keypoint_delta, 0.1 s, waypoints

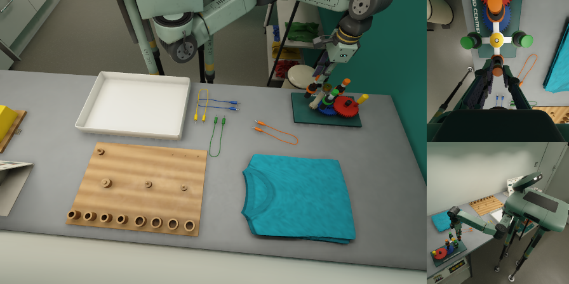R 382 521 517, 0 100 -1, -10 -1 -100, 19. Base. Camera 720, 0 90 44, 100 0 0

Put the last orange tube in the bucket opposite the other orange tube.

R500510500500499495501500504 B500499500
